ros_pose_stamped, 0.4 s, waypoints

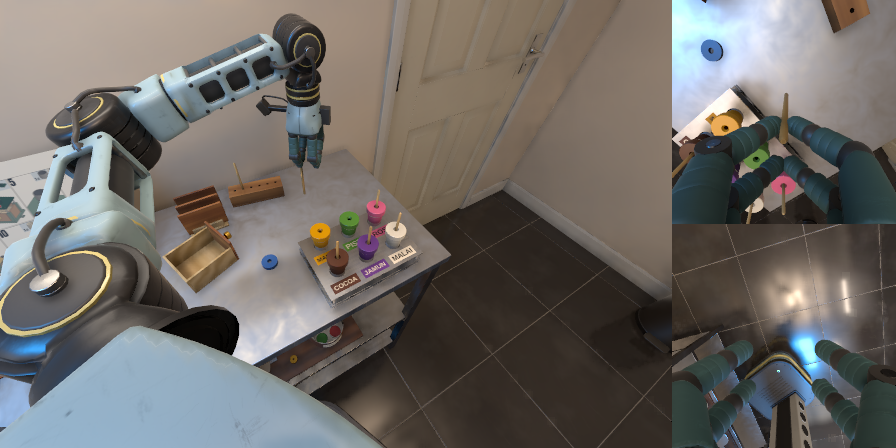R 479 -449 976, 0 -1 -100, -64 -77 1, 48, tips 19 -32 131, 19 32 132, -19 32 131, -19 -32 131. L 474 378 1062, 0 1 -100, 90 44 1, 1, tips 19 9 131, 19 -9 132, -19 -6 131, -19 6 131. Base. Head 36 50. Camera 116 45 1422, 52 38 -77, 59 -81 0
right_pose: {position: {x: 0.4786, y: -0.4494, z: 0.9760}, orientation: {x: 0.941, y: -0.338, z: 0.002, w: 0.004}}
right_gripper: {position: 0.0483}
right_thumb: {thumb_x: 0.0187, thumb_y: -0.0322, thumb_z: 0.1311}
right_index: {index_x: 0.0186, index_y: 0.0324, index_z: 0.1315}
right_middle: {middle_x: -0.0186, middle_y: 0.0320, middle_z: 0.1315}
right_ring: {ring_x: -0.0186, ring_y: -0.0325, ring_z: 0.1313}
left_pose: {position: {x: 0.4738, y: 0.3781, z: 1.0624}, orientation: {x: -0.529, y: -0.848, z: -0.005, w: 0.003}}
left_gripper: {position: 0.0014}
left_thumb: {thumb_x: 0.0187, thumb_y: 0.0090, thumb_z: 0.1314}
left_index: {index_x: 0.0186, index_y: -0.0086, index_z: 0.1321}
left_middle: {middle_x: -0.0186, middle_y: -0.0064, middle_z: 0.1305}
left_ring: {ring_x: -0.0186, ring_y: 0.0065, ring_z: 0.1305}
base: {forward: 0.0000, left: 0.0000, turn_left: 0.000}
head: {pan: 0.626, tilt: 0.871}

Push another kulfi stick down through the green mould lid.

right_pose: {position: {x: 0.4787, y: -0.4499, z: 0.9757}, orientation: {x: 0.941, y: -0.338, z: 0.003, w: 0.004}}
right_gripper: {position: 0.0484}
right_thumb: {thumb_x: 0.0190, thumb_y: -0.0320, thumb_z: 0.1309}
right_index: {index_x: 0.0186, index_y: 0.0323, index_z: 0.1316}
right_middle: {middle_x: -0.0186, middle_y: 0.0319, middle_z: 0.1315}
right_ring: {ring_x: -0.0186, ring_y: -0.0324, ring_z: 0.1313}
left_pose: {position: {x: 0.4830, y: 0.2563, z: 1.0759}, orientation: {x: -0.529, y: -0.848, z: -0.003, w: 0.000}}
left_gripper: {position: 0.0000}
left_thumb: {thumb_x: 0.0187, thumb_y: 0.0036, thumb_z: 0.1294}
left_index: {index_x: 0.0186, index_y: 0.0002, index_z: 0.1287}
left_middle: {middle_x: -0.0186, middle_y: -0.0023, middle_z: 0.1290}
left_ring: {ring_x: -0.0186, ring_y: 0.0024, ring_z: 0.1291}
base: {forward: 0.0002, left: -0.0001, turn_left: 0.000}
